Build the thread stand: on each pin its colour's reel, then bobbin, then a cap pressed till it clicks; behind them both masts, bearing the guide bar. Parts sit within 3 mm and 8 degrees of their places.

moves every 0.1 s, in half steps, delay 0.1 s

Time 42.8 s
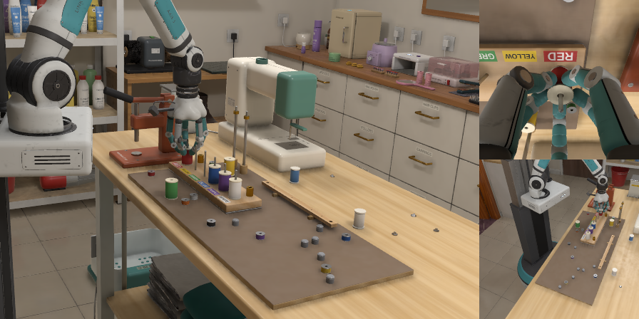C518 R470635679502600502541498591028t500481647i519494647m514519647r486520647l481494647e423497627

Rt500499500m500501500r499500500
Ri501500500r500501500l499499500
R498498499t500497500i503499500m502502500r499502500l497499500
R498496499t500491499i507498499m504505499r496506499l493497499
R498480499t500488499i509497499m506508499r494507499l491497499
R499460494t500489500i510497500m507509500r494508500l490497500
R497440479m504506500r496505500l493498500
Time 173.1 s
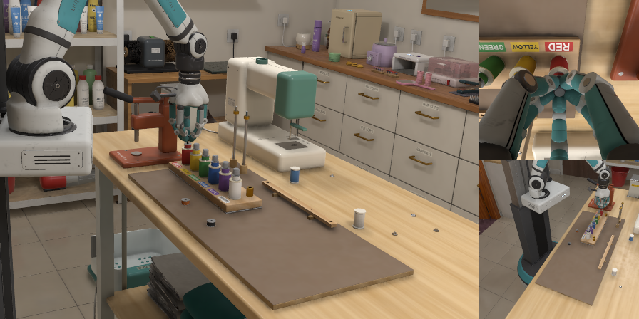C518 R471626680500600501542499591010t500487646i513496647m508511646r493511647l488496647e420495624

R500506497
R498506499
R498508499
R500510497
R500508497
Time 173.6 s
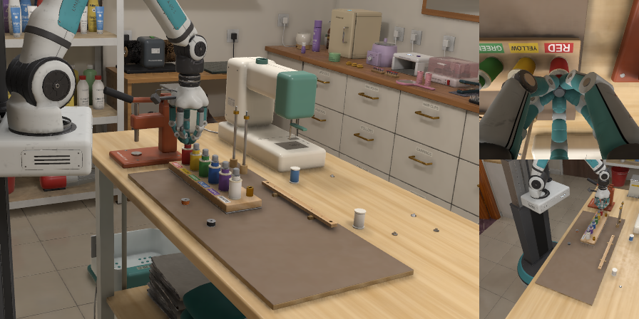C518 R471628680500600501542499591010t500487646i513496647m508510646r493510646l488496647e421495624

R500502497
hold
R500502497i482505489r510490492l515503491
hold
hold
R500498497
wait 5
Rt501511494r509490492
hold
Rt501508496i486505492m494491494r507492495l511502494
R498500499t500503498i495502497m498497498r502497498l504501498
R498502499500498500500t500499500i501500500m500501500r500501500l499500500
hold
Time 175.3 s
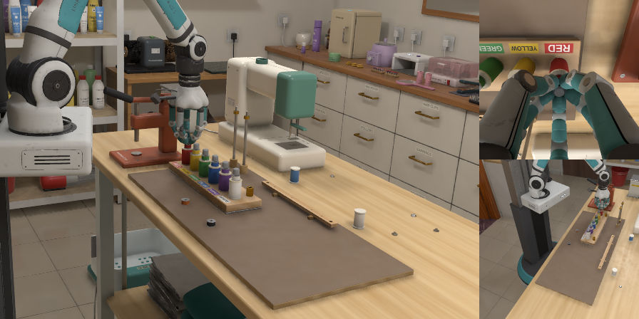C518 R471628680500600501542499591012t500486647i514495647m509511646r492511647l487496647e421495624

Rt500499500m501500500r500501500
Ri501500500m501500500l499500500
R500498497t500497500i503499500m502502500r498502500l497499500
R500482497t500493499i508497499m504506499r495506499l492497499
R501462498t500490500i510497499m505508500r493509500l490496500
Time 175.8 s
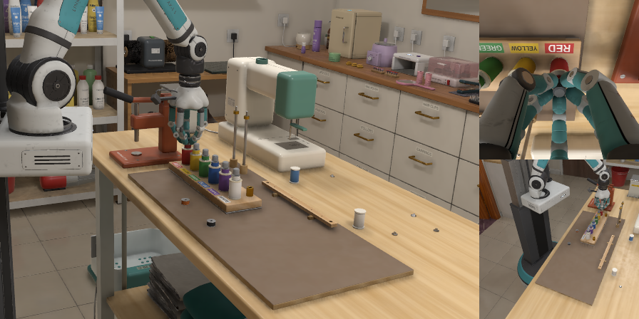C518 R471626680500600501542499591021t500480646i519493647m512515646r489514646l482494646e420495624

R512434505m505508500l491497500
R525416513i505499500m503505501
R548418524
R570432535
R585448542
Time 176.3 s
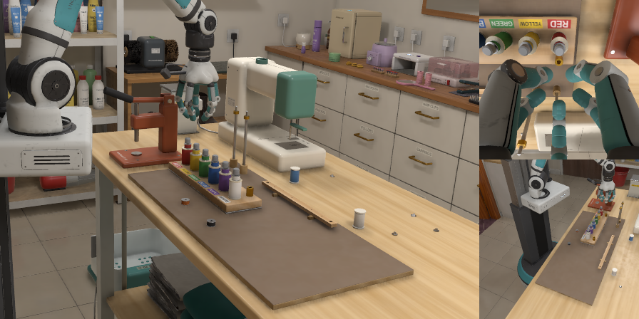C518 R481608686500600501542499591036t500474647i525492647m515521647r485521647l475492647e420494621

R588458545
R586466543498502499500
R577472538
R552494525
R525512511i499500500
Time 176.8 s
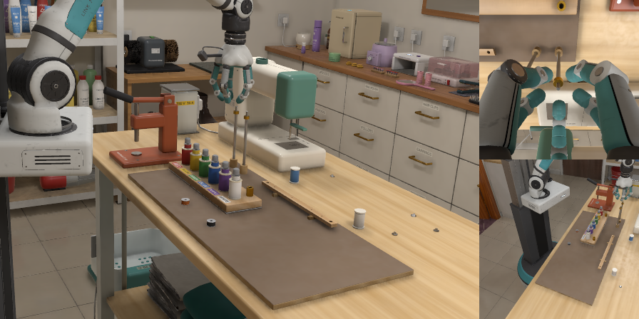C518 R502601696500600500542500591036t500474647i525492647m515521647r485521647l475492647e432502631

R507512501
hold
hold
hold
hold
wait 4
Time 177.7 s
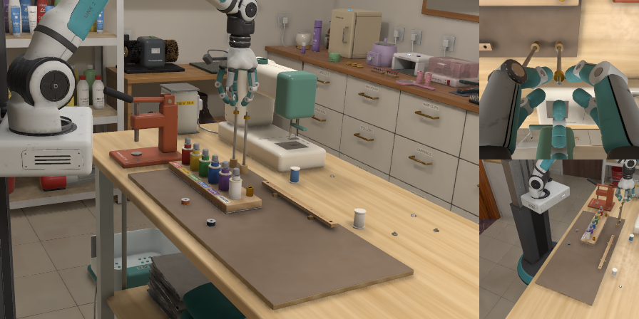C518 R503602697500600500542500591036t500474647i524492647m515521647r485521647l475492647e433503632

R497510497t500504500i496501500m498497500r502497500l504501500
R495522496t500505500i495502500m497496500r503496500l505502500
R497530497t500505500i495502500m497496500r503496500l505502500
R497528497t500505500i495502500m497496500r503495500l505502500
R498522496t500505500i495502500m497496500r503495500l505502500
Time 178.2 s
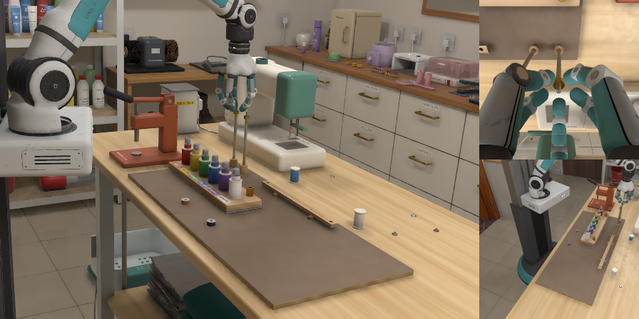C518 R503608697500600500542500591025t500480647i519494647m512517647r488517647l480494647e434505633

R498512496t500505500i495502500m497496500r503495500l505502500
R500504497t500505500i494502500m497496500r504495500l506502500
Rt500505500i494502500m496496500r504495500l506502500
Rt500505500i494502500m496495500r504495500l506502500
Rt500500499i499500499m498497500r501499499l502500499
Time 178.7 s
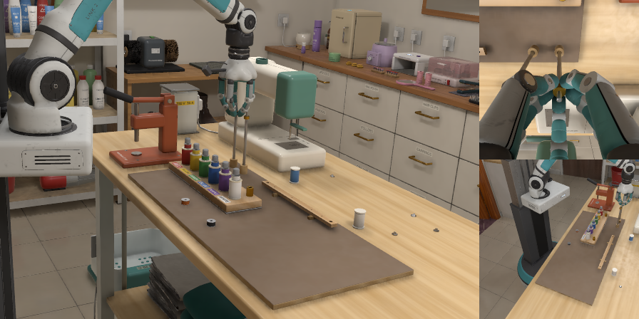C518 R503610697500600500542500591013t500486648i514496649m509512648r491512649l486496648e435505633

Rt500505496i491503494m495493495r506492494l509502494
R498496499t500510494i484505490m491488490r510487490l515505490
R498480499t500514492i480507487m489485487r513483487l519507487
R498458496r512484488
R496430483i481506488
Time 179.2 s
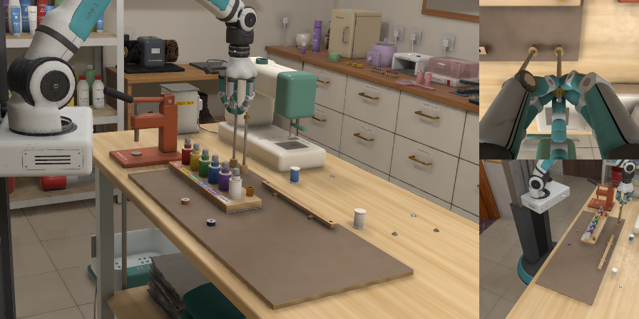C518 R503606697500600500542500591010t500487646i512496647m508511646r492511647l488496647e434504632

R493416468m489486489
R488432436t500512493
R484460406
R484482391
R484494388
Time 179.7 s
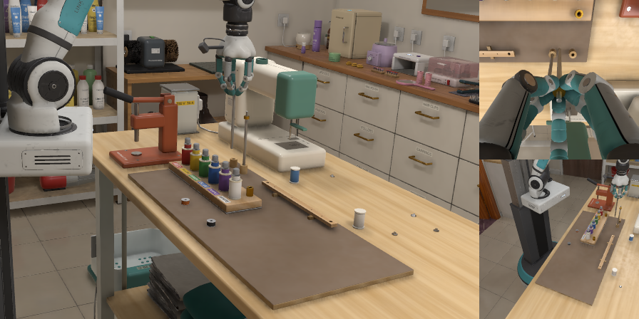C518 R500592678501600501542499591010t500487646i512496647m508511646r492511647l488496647e424495619

R491498389499500502500
R501498389
R516500391
R527498392
R539498394
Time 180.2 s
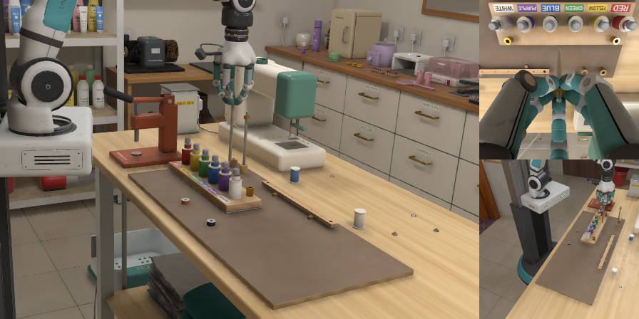C518 R502592649500600501542499591010t500487646i512496647m508511646r492511647l488496647e418490607

R542500397
R542502402
R539504413
R527512439
R513520469
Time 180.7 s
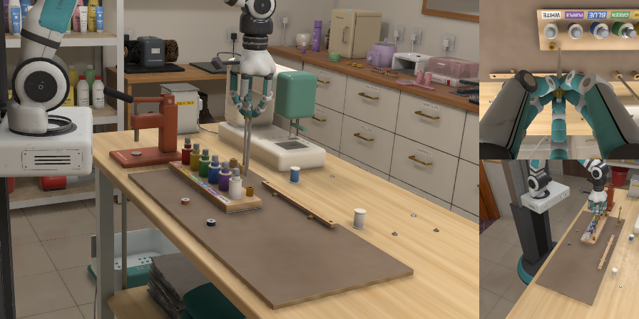C518 R513594625500600501542500591010t500487646i512496647m508511646r492511647l488496647e422491603

R503514490
hold
R498498499
hold
hold
R500502497
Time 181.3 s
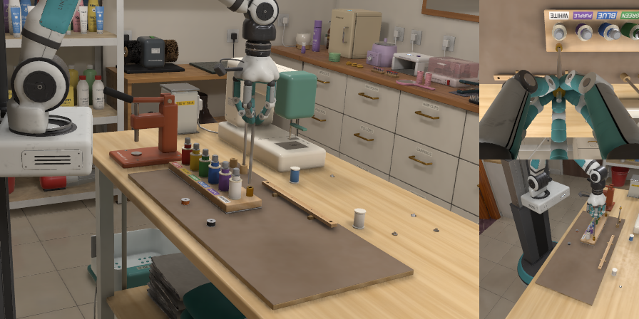C518 R513597624500600500542500591010t500487646i512496647m508511646r492511647l488496647e423492603

R500506497500500497500
R497510497
R497508497
R498508499
R500508497
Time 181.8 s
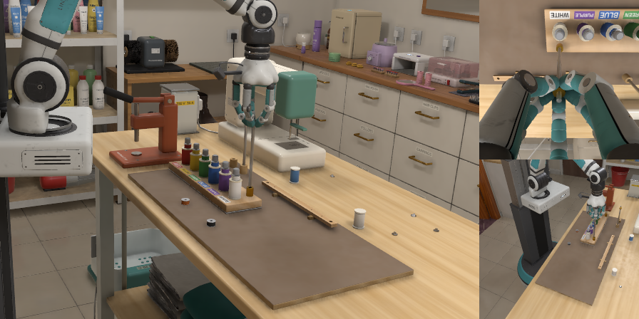C518 R514599624501600500542500591010t500487646i512496647m508511646r492511647l488496647e424492603

R497510497
R497508497
R498508499
R500508497
R500508497
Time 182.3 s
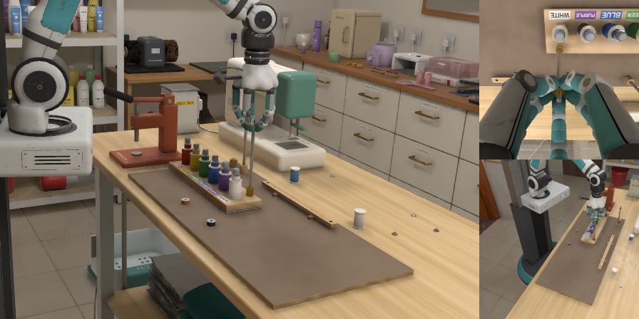C518 R514602624501600500542500591010t500487646i512496647m508511646r492511647l488496647e425492603

R497508497
R497508497
R498508499
R498506499
hold
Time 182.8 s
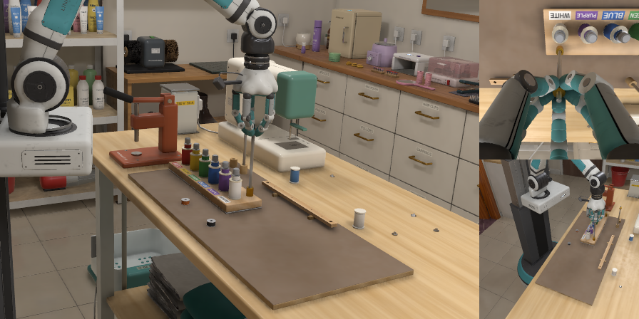C518 R514605624501600500542500591010t500487646i512496647m508511646r492511647l488496647e426493604

hold
Rt500508496i486504492m492490493r509488492l513504493
R500500497500498500500t500502499i496501498m498497498r503496498l504501498
Rt500499500i501500500m500501500r500501500l499500500
R497500497r500501500
Rt500499500m500501500r500501500
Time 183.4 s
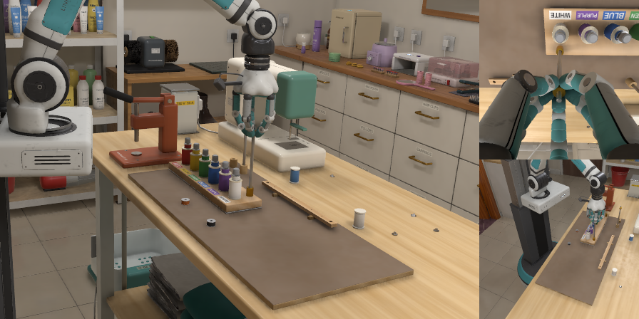C518 R514605624501600500542500591014t500486646i514496647m509512647r491512648l486495647e426493604

Ri501500499m501500499r499500499l499500499
Rt500497499i503499499m502502499r498502499l497499499
Rt500493500i508497500m505506500r495506499l492497500
Rt500490500i511496500m506509500r494509499l490497500
R498496499i509497500
R498482499t500495500i505498500
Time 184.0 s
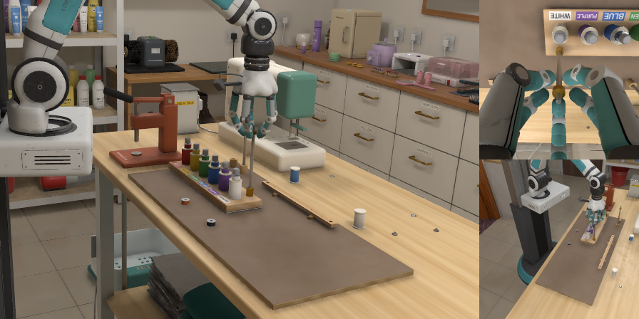C518 R514605624501600500542500591032t500476646i523492646m514519646r485519646l477493646e426493604

R498466499
R497450513
R497446534
R496468564
R494496586
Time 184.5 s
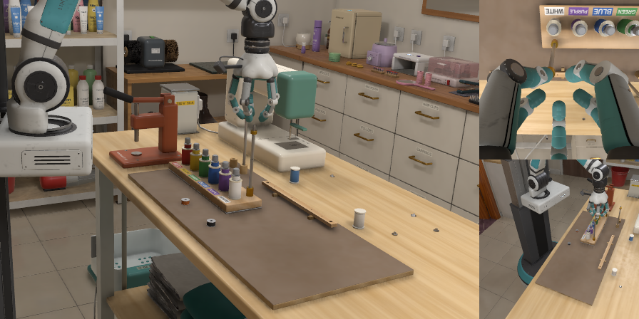C518 R513594632501600500542500591037t500474646i525492646m516521646r484521646l475492646e423492605

R492510597
R493512599502500501500
R492512597
R492510597
R492510597
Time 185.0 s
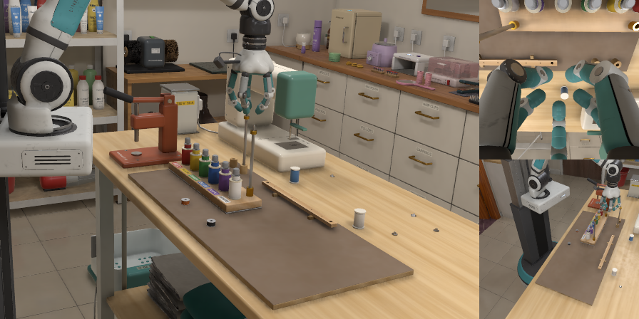C518 R512598659500600499542501591037t500474646i525492646m516521646r484521646l475492646e429495615

R493510596
R493510590
R494510579503502500500
R496512554
R496512530
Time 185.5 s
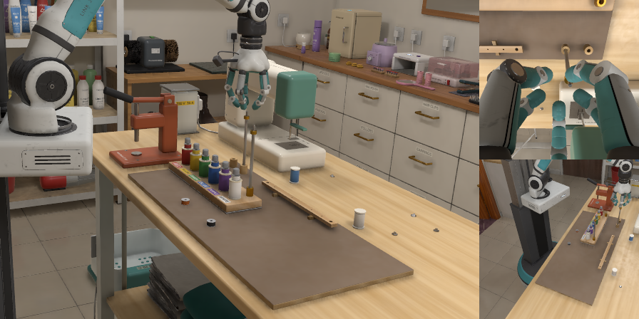C518 R511601682500600500543500591037t500474646i525492646m516521646r484521646l475492646e434501625

R497506510
hold
hold
R498510499t500501500i499501500m499499500l501500500
R498524499t500504500i496502500m498497500r502497500l504501500
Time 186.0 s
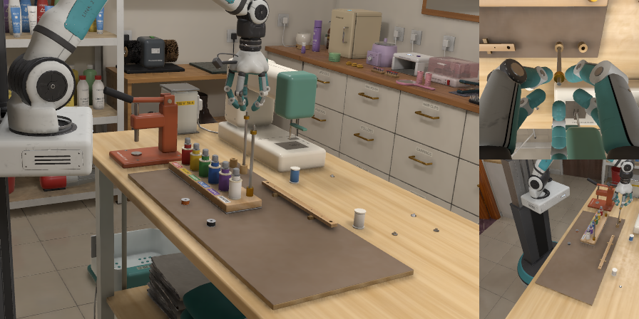C518 R510603684500600500542500591037t500474646i525492646m516521646r484521646l475492646e435502626

R498530499
R498528499t500504500i495501500m498497500l504501500
R498520496t500504500i495501500m497497500r503497500l504501500
R498512496500500500500t500504500i495501500m497497500r503497500l504501500
Rt500504500i495502500m497497500l504501500
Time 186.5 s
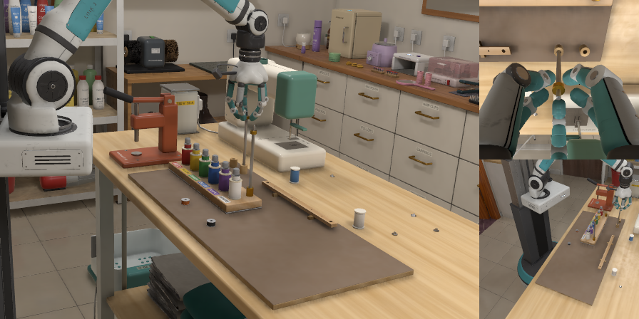C518 R510610683500600500542500591025t500481646i518494647m512517646r487518646l481494647e437503628

R498500499t500504500i495502500m498496500r502497500l505502500
Rt500504500i495502500m498496500r502496500l505502500
Rt500504500i495502500m498496500r502496500l505502500
Rt500504500i495502500m497496500r503496500l505502500
R500496497t500504500i499500499m497496500r503496500l501500499
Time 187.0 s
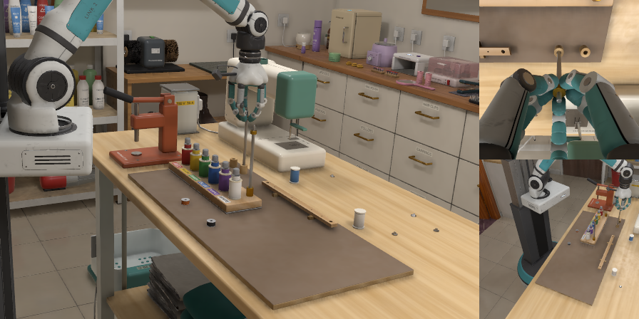C518 R510610684500600500542500591015t500486647i513496648m509513647r490513647l486496647e437504628

R498484499t500501500i497501499m499499500r501500500l502500499
R497466497t500504497i490503495m495494496r504494496l509503495
R494440498t500509494i484505490m491488491r508489491l516505491
R488420498t500513492i480506487m489485488r511485488l520506488
R462424499t500512493l519506488
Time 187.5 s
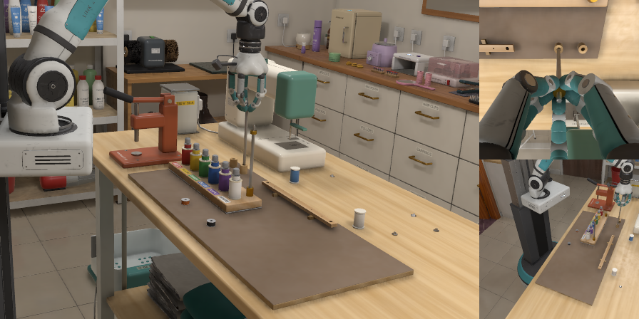C518 R509597684500600500542500591011t500488646i511496647m508511646r491512646l487496647e433501625

R435442500
R413474501r510487490
R405500502
R411514501
R422514500
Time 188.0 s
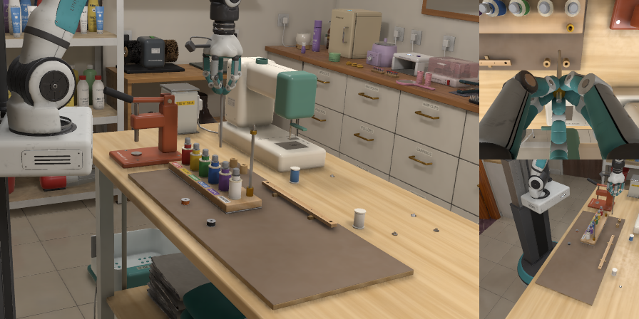C518 R486594685501600500542500591011t500488646i511496647m508511646r491512646l487496647e419493619

R443514499
R467512499
R486508498
hold
hold
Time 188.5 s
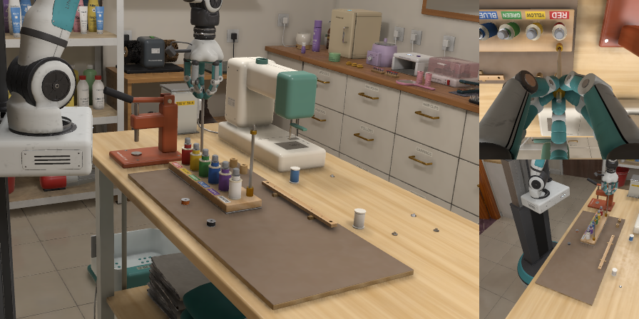C518 R479597685500600500542500591011t500488646i511496647m508511646r491512646l487496647e415492618

hold
R500500497499500502500
R498504496
R497508497499500502500
R497508497
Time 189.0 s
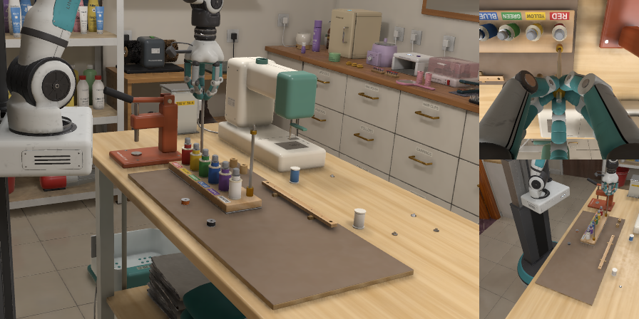C518 R479598685499600499542501591011t500488646i511496647m508511646r491512646l487496647e416492618

R498508499
R498508496
R498508496
R500508497
R498508499
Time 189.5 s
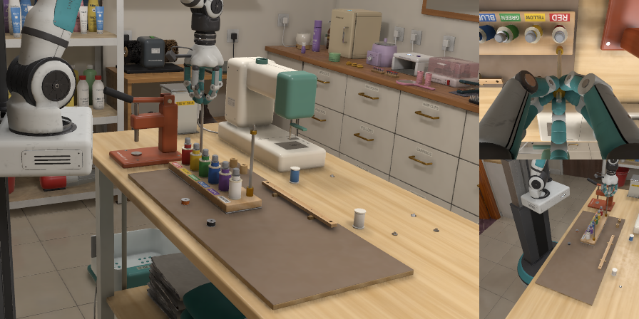C518 R479601685499600499542501591011t500488646i511496647m508511646r491512646l487496647e417493619

R498508499
R497508497l518507488
R498508496
R500508497
R498508499
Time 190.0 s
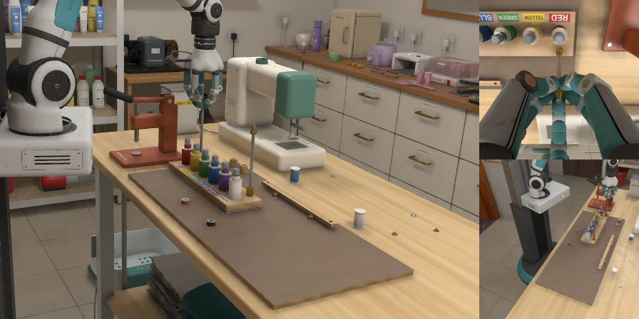C518 R480604685499600499542501591011t500488646i511496647m508511646r491512646l487496646e418493620

R497506497
hold
hold
R500500497500498500500t500506497i490503495m494493495r505493496l509503495
Rt500501500i499500500m500499500r500499500l501500500
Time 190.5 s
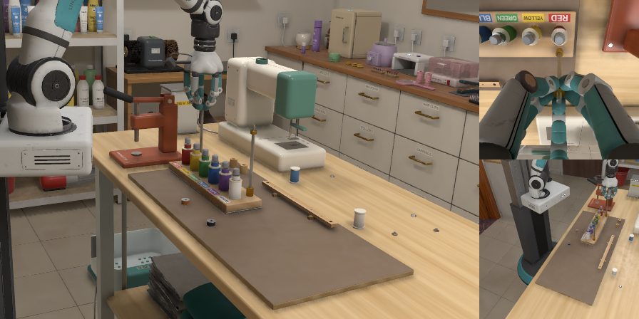C518 R479605685499600499542501591011t500488646i511496647m508511646r491512646l487496647e418493620

Rt500499500i501500500m500501500r500501500l499500500
Rr500501500
Rt500499499i501500499m500500499r500501499l499500499
Rm501501499r499501499
Rt500495499i505498499m503504499r497504499l495498499
R498494499t500491500i511496499m506508500r494508500l491497500
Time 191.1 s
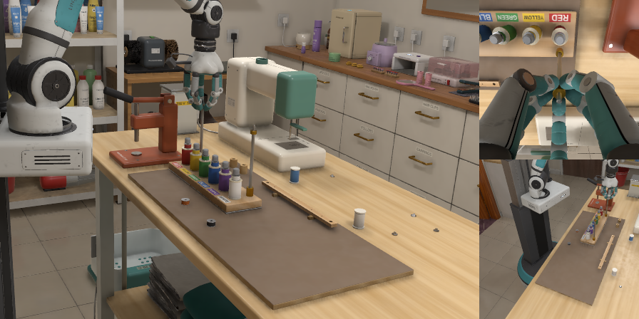C518 R479605685499600499542502591016t500486646i513496647m510513646r489514646l485495646e418493621

R498480499t500488501i513496500m507510501r493510501l489496500
R501464496t500488501i513496501m507510501r493510501l489496501
R513454482t500488501i511496501m507509501r493510501l489496501
R530456470t500488500i511496500m507509500r493510500l489496500
R550484453m505507500r495507500
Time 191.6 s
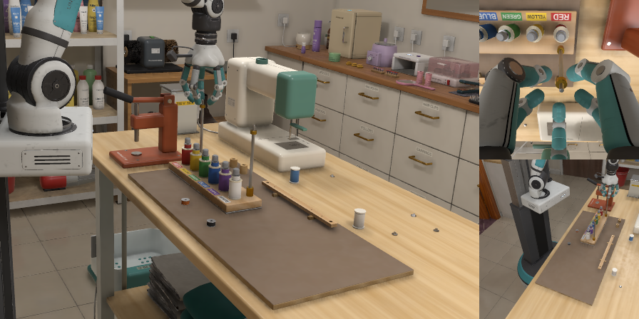C518 R482597683499600499542501591048t500469646i529490647m519525647r480527646l471490647e417492617

R565516437t500495500r498503500
R573530434m501502500
R573530434r501499500
R572530432
R570532431500500497500
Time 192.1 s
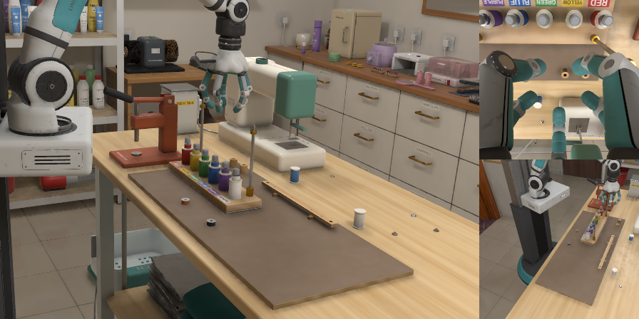C518 R500602667498600499542501591060t500462646i536488646m522531647r477531646l464488646e426495616

R569532433
R571530434
R572530432
R572530432501500498500
R571530434
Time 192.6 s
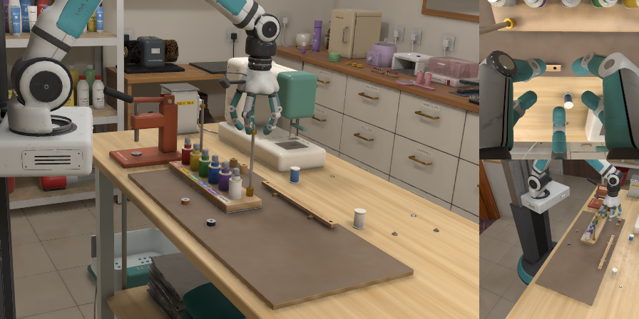C518 R520611649499600499542501591060t500462646i536488646m522531647r478531646l464488646e439500614

R571530434
R571534434
R569538435
R560552443
R550568453500502497500
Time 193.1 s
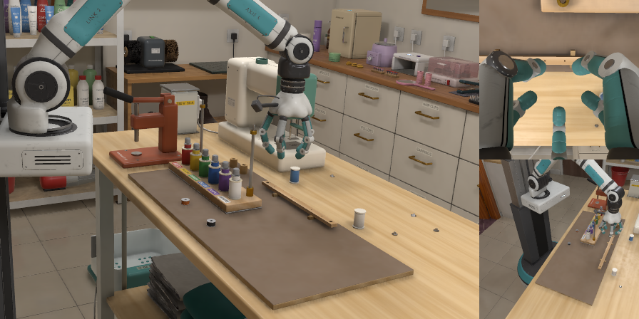C518 R541623630499600500542501591060t500462646i536488646m522531647r478531646l464488646e454511610

R531580469
R514580483
R504562493
R500540497
R498518499
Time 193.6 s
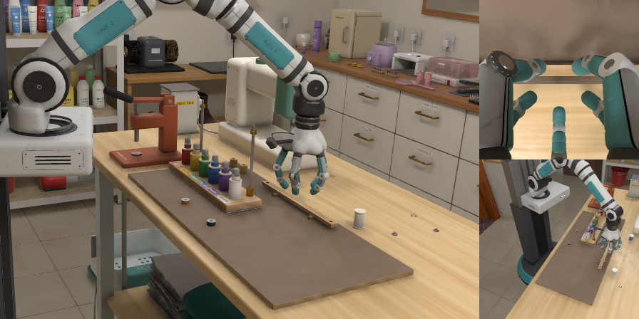C518 R546641626500600500542500591060t500462646i536488646m522531647r478531646l464488646e464520610

hold
hold
R498504499
R498514499
R498520499
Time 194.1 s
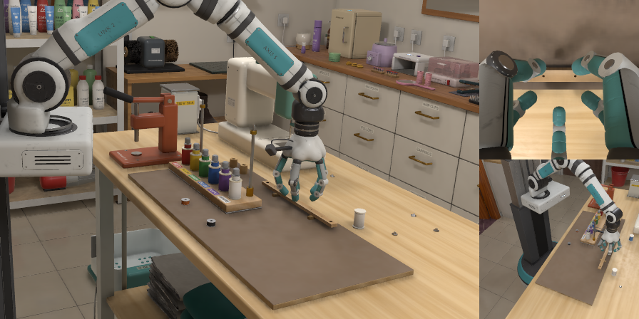C518 R546644626500600500542500591060t500462646i536488646m522531647r478531646l464488646e464521610

R497522497
R497518497
R498512499
hold
hold
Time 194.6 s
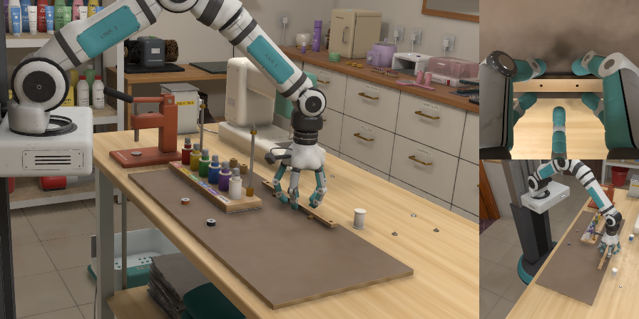C518 R545648626500600500542500591060t500462646i536488646m522531647r478531646l464488646e466523610

hold
Rt500503500i497501500m498497500r502498500l502501500
Rt500507500i494502500m496494500r504495500l506502500
Rt500510500i491503500m494492500r506492500l509503500
Rt500511500i489504500m493491500r506491500l511504500
Rt500501499i498501499m498498499r501499499l501501499
Rt500505498i492503497m495493497r504494497l508502497
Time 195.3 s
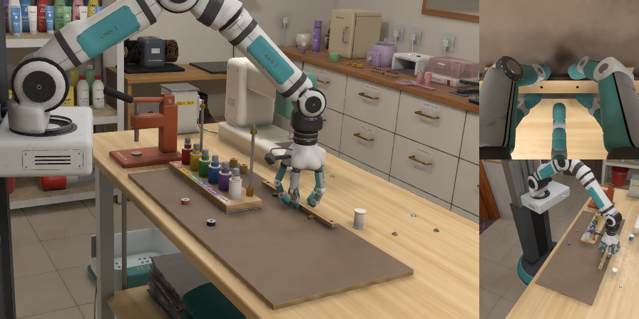C518 R545648626500600500542500591039t500472647i527491647m516523647r484522646l473492647e466523610

Rt500510495i486505492m492487492r508489493l514503493
Rt500514494i481506490m489484490r511484491l519505491
R498490499i484506492m493486492r508488493l515503493
R498472499t500512495i486507493m499488496r505493497l512498496
R498448499t500511495i488509494m504490499l508493498
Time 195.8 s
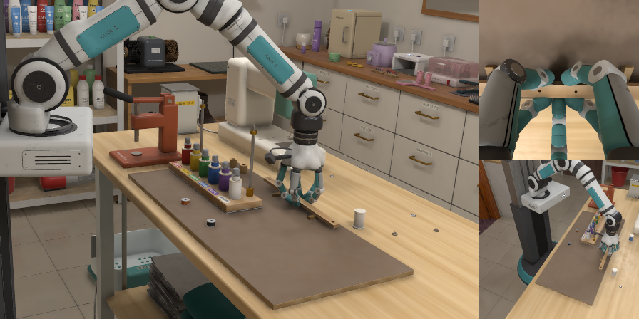C518 R545646626500600500542500591018t500477644i519490643m505516641r493509638l482500641e465522610

R500424497i488510493l509492498
R496412499500500503500t500512494i487511493m504488497r503496498l510491497
R489406504r503496497l510490497
R477410512499500502500
R462416520499500502500t500513494i487512491m505488497r503496497l510489497
